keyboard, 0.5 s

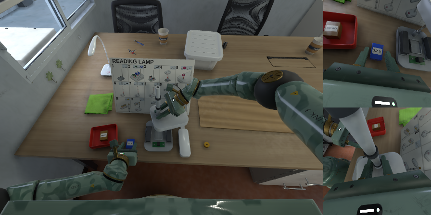R -17 554 367, -76 61 -20, -26 -1 96, 25. L -156 647 250, 2 64 77, 100 -1 -2, 47. Base. Head 0 54. Camera 680, 0 81 59, 100 0 0

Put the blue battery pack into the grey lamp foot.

R> x25 L> f8 w8
